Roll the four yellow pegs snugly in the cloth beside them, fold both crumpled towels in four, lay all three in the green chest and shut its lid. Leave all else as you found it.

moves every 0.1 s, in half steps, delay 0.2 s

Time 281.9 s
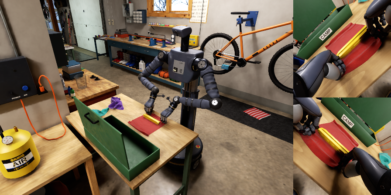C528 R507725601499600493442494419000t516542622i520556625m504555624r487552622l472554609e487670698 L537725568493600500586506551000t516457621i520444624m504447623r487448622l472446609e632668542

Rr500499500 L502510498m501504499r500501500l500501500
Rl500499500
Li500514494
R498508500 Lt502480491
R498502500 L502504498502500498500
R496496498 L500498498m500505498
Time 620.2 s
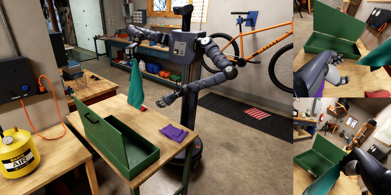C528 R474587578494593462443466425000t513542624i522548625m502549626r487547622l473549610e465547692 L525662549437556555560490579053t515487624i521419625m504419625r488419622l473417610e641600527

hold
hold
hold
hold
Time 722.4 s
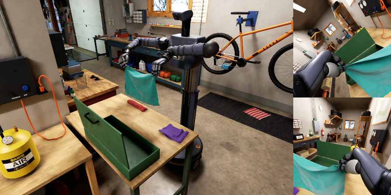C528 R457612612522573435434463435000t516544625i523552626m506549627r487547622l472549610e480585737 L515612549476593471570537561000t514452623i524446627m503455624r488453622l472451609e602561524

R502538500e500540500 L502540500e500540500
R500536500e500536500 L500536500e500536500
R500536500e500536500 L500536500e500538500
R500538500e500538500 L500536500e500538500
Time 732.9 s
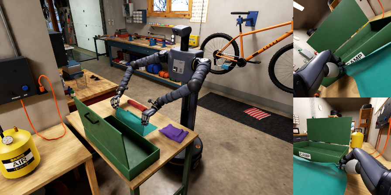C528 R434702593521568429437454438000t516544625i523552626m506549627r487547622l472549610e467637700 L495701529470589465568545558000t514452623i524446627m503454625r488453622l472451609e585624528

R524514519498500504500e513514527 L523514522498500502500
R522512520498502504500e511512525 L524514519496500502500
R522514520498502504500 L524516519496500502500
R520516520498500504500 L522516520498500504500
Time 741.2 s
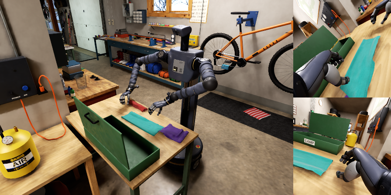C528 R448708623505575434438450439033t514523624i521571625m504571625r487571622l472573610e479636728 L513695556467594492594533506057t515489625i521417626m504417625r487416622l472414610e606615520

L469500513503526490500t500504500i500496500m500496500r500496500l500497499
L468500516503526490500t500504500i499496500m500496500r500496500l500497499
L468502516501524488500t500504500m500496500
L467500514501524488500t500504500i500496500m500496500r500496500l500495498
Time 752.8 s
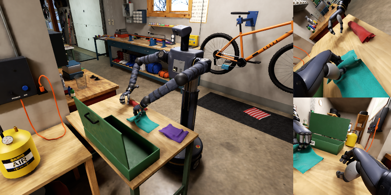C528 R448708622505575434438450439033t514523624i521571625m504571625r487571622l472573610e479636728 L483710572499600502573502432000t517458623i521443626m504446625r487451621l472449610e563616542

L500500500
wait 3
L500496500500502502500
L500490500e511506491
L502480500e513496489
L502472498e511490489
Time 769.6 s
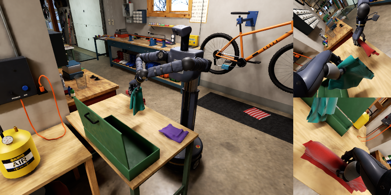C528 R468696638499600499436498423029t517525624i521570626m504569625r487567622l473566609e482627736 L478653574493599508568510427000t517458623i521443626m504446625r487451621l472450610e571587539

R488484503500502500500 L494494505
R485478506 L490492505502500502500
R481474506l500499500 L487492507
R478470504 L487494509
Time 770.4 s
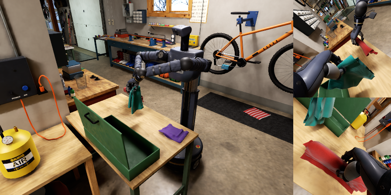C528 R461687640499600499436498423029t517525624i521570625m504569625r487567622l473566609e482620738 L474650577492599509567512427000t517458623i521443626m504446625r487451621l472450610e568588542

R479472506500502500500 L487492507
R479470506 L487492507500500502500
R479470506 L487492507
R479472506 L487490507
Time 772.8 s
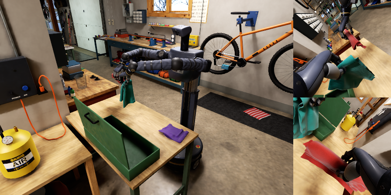C528 R434653648499600499434498425029t517525624i521570625m504569625r487567622l473566609e483612740 L457640586490599510567514427000t517458623i521443626m504446625r487451621l472450610e554592555

hold
hold
hold
hold
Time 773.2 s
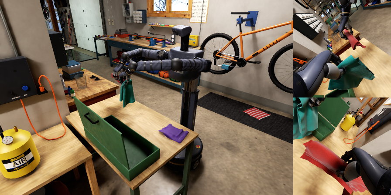C528 R434653647499600499434498425029t517525624i521570625m504569625r487567622l473566609e483612740 L457640586490599510567514427000t517458623i521443626m504446625r487451621l472450610e554593555

L500500500
hold
hold
hold
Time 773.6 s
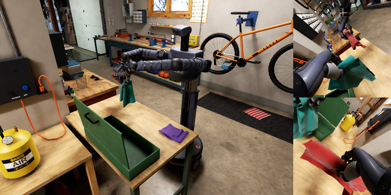C528 R434653647499600499434498425029t517525624i521570625m504569625r487567622l473566609e483612740 L457640586490599510567514427000t517458623i521443626m504446625r487451621l472450610e554593555

hold
hold
hold
hold
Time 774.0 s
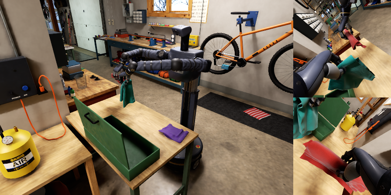C528 R434653647499600499434498425029t517525624i521570625m504569625r487567622l473566609e483612740 L457640586490599510567514427000t517458623i521443626m504446625r487451621l472450610e554593555

hold
hold
hold
hold
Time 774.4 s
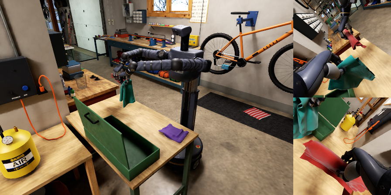C528 R434653647499600499434498425029t517525624i521570625m504569625r487567622l473566609e483612740 L457640586490599510567514427000t517458623i521443626m504446625r487451621l472450610e554593555

hold
B502500500
B504500500
B506500500
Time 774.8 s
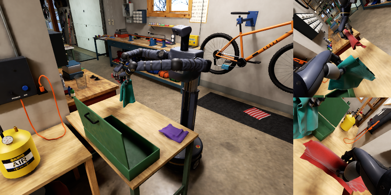C528 R434653647499600499434498425029t517525624i521570625m504569625r487567622l473566609e482612739 L457640586490599510567514427000t517458623i521443626m504446625r487451621l472450610e554593555

B506500500
B507500500
B509500500
B510500499
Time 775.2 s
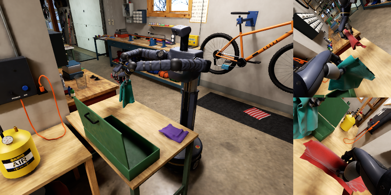C528 R431653645499600499434498425029t517525624i521570625m504569625r487567622l473566609e480612738 L455640584490599510567514427000t517458623i521443626m504446625r487451621l472450610e552593553

B510500499
B510500500
B510500500
B510500500
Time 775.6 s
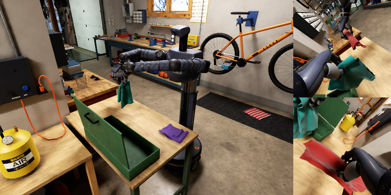C528 R429653643499600499434498425029t517525624i521570625m504569625r487567622l473566609e477612735 L452640581490599510567514427000t517458623i521443626m504446625r487451621l472450610e549593550

B510500500
B509500500
B508500500
B507500500
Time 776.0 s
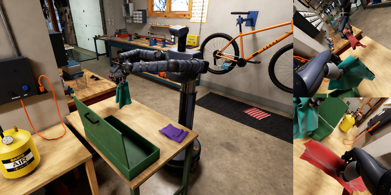C528 R425653640499600499434498425029t517525624i521570625m504569625r487567622l473566609e474612732 L448640578490599510567514427000t517458623i521443626m504446625r487451621l472450610e546593547

B506500500
B504500500
B502500500
hold
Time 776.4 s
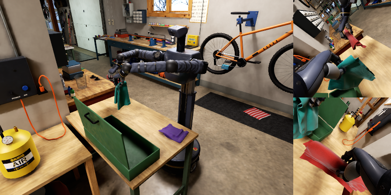C528 R423653638499600499434498425029t517525624i521570625m504569625r487567622l473566609e472612730 L446640576490599510567514427000t517458623i521443626m504446625r487451621l472450610e544593545

B501500500
B502500499
B504500499
B506500500
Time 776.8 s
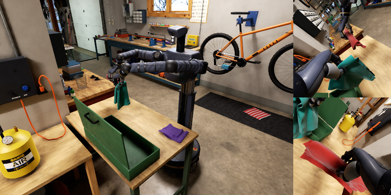C528 R423652638499600499434498425029t517525624i521570625m504569625r487567622l473566609e472612730 L446640576490599510567514427000t517458623i521443626m504446625r487451621l472450610e543593545

B507500500
B508500500
B508500500
B509500500
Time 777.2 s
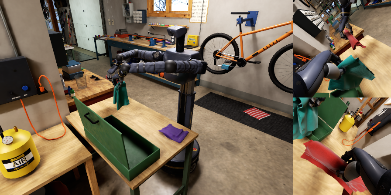C528 R421653636499600499434498425029t517525624i521570625m504569625r487567622l473566609e470612728 L444640575490599510567514427000t517458623i521443626m504446625r487451621l472450610e541593543

B510500500
B511500500
B510500500
B510500500
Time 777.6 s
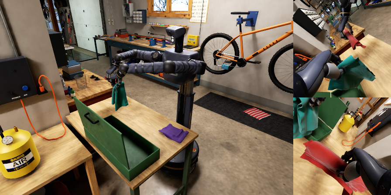C528 R418653633499600499434498425029t517525624i521570625m504569625r487567622l473566609e467612725 L441640572490599510567514427000t517458623i521443626m504446625r487451621l472450610e538593540

B510500499
B509500499
B507500500
B506500500
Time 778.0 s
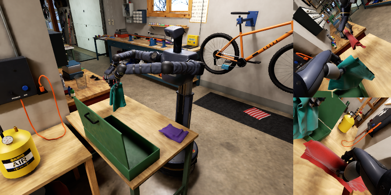C528 R415653631499600499434498425029t517525624i521570625m504569625r487567622l473566609e464612723 L438640569490599510567514427000t517458623i521443626m504446625r487451621l472450610e535593538

B506500500
B504500500
B502500500
hold
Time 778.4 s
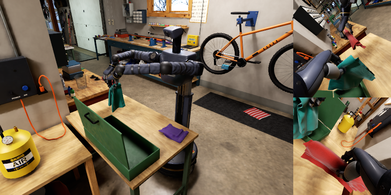C528 R413653629499600499434498425029t517525624i521570625m504569625r487567622l473566609e462612721 L436640567490599510567514427000t517458623i521443626m504446625r487451621l472450610e533593536

B502500500
B504500500
B507500500
B508500500
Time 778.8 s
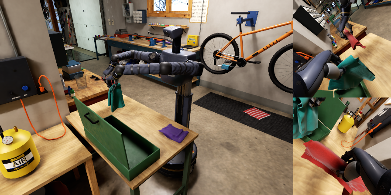C528 R412652629499600498434498425029t517525624i521570625m504569625r487567622l473566609e462612720 L436640567490599510567514427000t517458623i521443626m504446625r487451621l472450610e532593535

B509500500
B509500500
B509500500
B507500499
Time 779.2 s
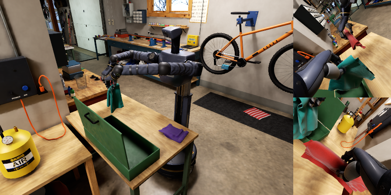C528 R410653626499600499434498425029t517525624i521570625m504569625r487567622l473566609e459612718 L433640564490599510567514427000t517458623i521443626m504446625r487451621l472450610e529593533

B505500499
hold
hold
hold
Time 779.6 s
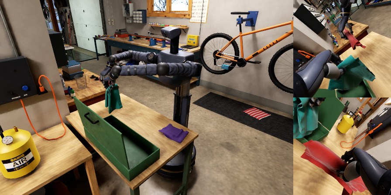C528 R407653624499600499433498425029t517525624i521570625m504569625r487567622l473566609e457612716 L430640563490599510567514427000t517458623i521443626m504446625r487451621l472450610e528593531

hold
hold
hold
hold
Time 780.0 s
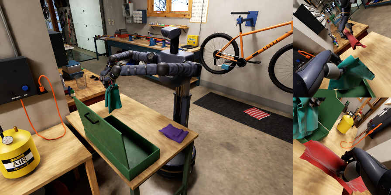C528 R408653625499600499433498425029t517525624i521570625m504569625r487567622l473566609e457612716 L431640563490599510567514427000t517458623i521443626m504446625r487451621l472450610e528593531

hold
hold
hold
hold
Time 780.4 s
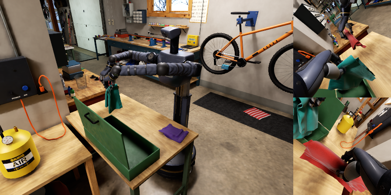C528 R408653625499600499433498425029t517525624i521570625m504569625r487567622l473566609e457612716 L431640563490599510567514427000t517458623i521443626m504446625r487451621l472450610e528593531

hold
hold
hold
hold
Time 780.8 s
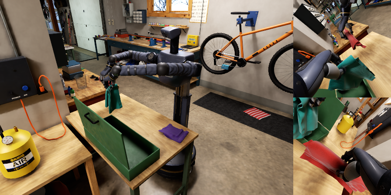C528 R408653625499600499433498425029t517525624i521570625m504569625r487567622l473566609e457612716 L431640563490599510567514427000t517458623i521443626m504446625r487451621l472450610e528593531

hold
hold
hold
hold
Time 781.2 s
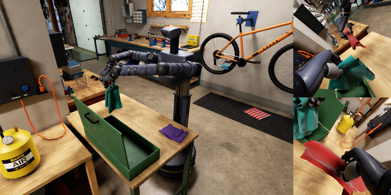C528 R408653625499600499433498425029t517525624i521570625m504569625r487567622l473566609e457612716 L431640563490599510567514427000t517458623i521443626m504446625r487451621l472450610e528593531

hold
B501500500
B503500500
B504500500
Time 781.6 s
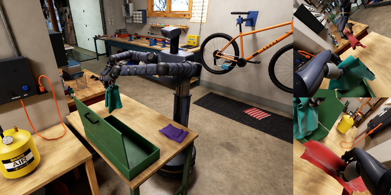C528 R408653625499600499433498425029t517525624i521570625m504569625r487567622l473566609e457612716 L431640563490599510567514427000t517458623i521443626m504446625r487451621l472450610e528593531

B505500500
B507500500
B508500500
B509500500
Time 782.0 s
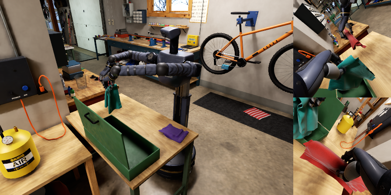C528 R406653623499600499433498425029t517525624i521570625m504569625r487567622l473566609e456612715 L429640562490599510567514427000t517458623i521443626m504446625r487451621l472450610e526593530

B510500500
B510500500
B510500500
B510500500
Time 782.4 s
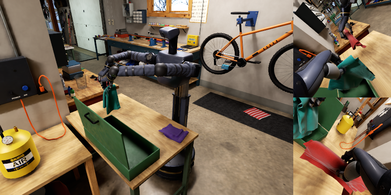C528 R403653620499600499433498425029t517525624i521570625m504569625r487567622l472566609e452612712 L426640559490599510567514427000t517458623i521443626m504446625r487451621l472450610e523593527

B510500500
B509500501
B508500501
B507500500
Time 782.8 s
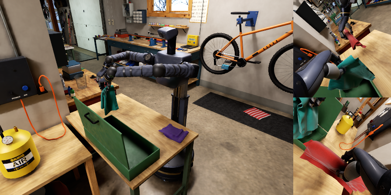C528 R400653618499600499433498425029t517525624i521570625m504569625r487567622l472566609e449612709 L423640556490599510567514427000t517458623i521443626m504446625r487451621l472450610e520593524

B506500500
B505500500
B504500500
hold
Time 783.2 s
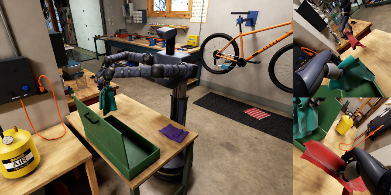C528 R398653615499600499434498425029t517525624i521570625m504569625r487567622l472566609e447612707 L421640554490599510567514427000t517458623i521443626m504446625r487451621l472450610e518593522

hold
B502500500
B505500500
B507500500
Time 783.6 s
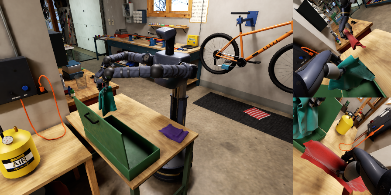C528 R397653615499600499434498425029t517525624i521570625m504569625r487567622l472566609e447612707 L420640553490599510567514427000t517458623i521443626m504446625r487451621l472450610e517593522

B508500500
B509500500
B510500500
B510500500
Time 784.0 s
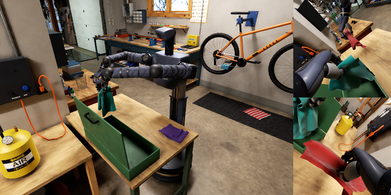C528 R395653612499600499434498425029t517525624i521570625m504569625r487567622l472566609e444612704 L418640551490599510567514427000t517458623i521443626m504446625r487451621l472450610e515593519

B509500500
B507500500
B505500500
B503500500
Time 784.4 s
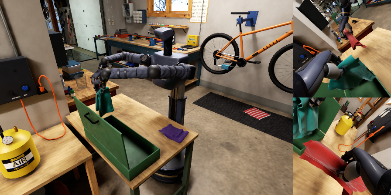C528 R392653610499600499434498425029t517525624i521570625m504569625r487567622l472566609e441612702 L415640548490599510567514427000t517458623i521443626m504446625r487451621l472450610e512593517

hold
hold
hold
hold
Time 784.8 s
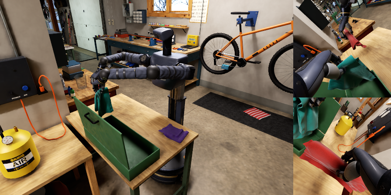C528 R391653609499600499434498425029t517525624i521570625m504569625r487567622l472566609e441612701 L414640548490599510567514427000t517458623i521443626m504446625r487451621l472450610e511593516

hold
hold
hold
hold
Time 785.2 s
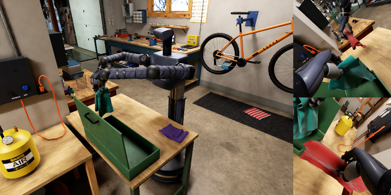C528 R391653609499600499434498425029t517525624i521570625m504569625r487567622l472566609e441612701 L414640548490599510567514427000t517458623i521443626m504446625r487451621l472450610e511593516

hold
hold
hold
hold
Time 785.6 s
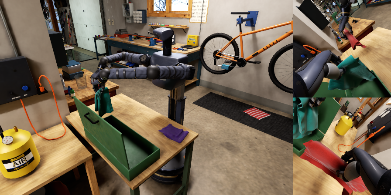C528 R391653609499600499434498425029t517525624i521570625m504569625r487567622l472566609e441612701 L414640548490599510567514427000t517458623i521443626m504446625r487451621l472450610e511593516

hold
hold
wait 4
R502506500e500506500 L502506500e500506500
R502520500e500522500 L502520500e500522500
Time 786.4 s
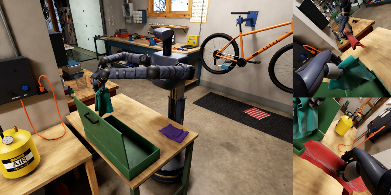C528 R391653609499600499434498425029t517525624i521570625m504569625r487567622l473566609e441612701 L414640548490599510567514427000t517458623i521443626m504446625r487451621l472450610e511593516

R500536500e500538500 L500536500e500538500
R500546500e500544500 L500546500e500546500
R500548500e500546500 L500548500e500546500
R500540500e500546500 L500542500e500544500
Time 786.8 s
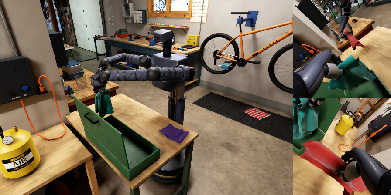C528 R391659609499600499434498425029t517525624i521570625m504569625r487567622l473566609e441619701 L415646548490599510567514427000t517458623i521443626m504446625r487451621l472450610e511600516

R502528500e500536498 L502528500e500532502
L502512500
hold
hold
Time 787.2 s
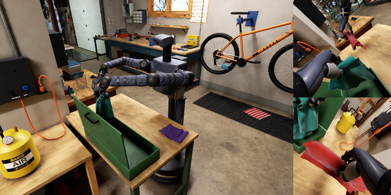C528 R391667609499600499434498425029t517525624i521570625m504569625r487567622l473566609e441626701 L414654548490599510567514427000t517458623i521443626m504446625r487451621l472450610e511607516

hold
hold
hold
hold
